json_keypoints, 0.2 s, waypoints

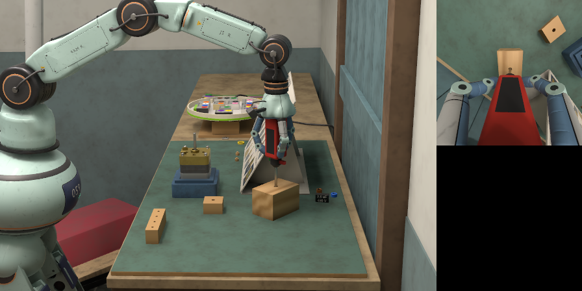R 646 -98 181, 1 0 -100, -31 95 0, 38, tips 0 -28 145, 25 16 145, -21 12 145. Base. Camera 614 -1718 693, -7 95 -29, 100 6 -2
{"arm": {"points": [644.9, -97.6, 300.5, 654.9, -125.4, 180.6, 637.1, -70.0, 180.4], "thumb": [0.0, -27.5, 144.9], "index": [25.0, 16.5, 145.4], "middle": [-20.7, 11.8, 145.2]}, "base": [0.0, 0.0, 0.000]}

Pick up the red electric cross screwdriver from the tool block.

{"arm": {"points": [644.1, -96.6, 336.5, 651.4, -117.4, 216.6, 638.2, -76.3, 216.4], "thumb": [0.0, 12.9, 118.2], "index": [-22.0, -12.7, 102.4], "middle": [23.9, -13.2, 101.3]}, "base": [0.0, 0.1, 0.000]}
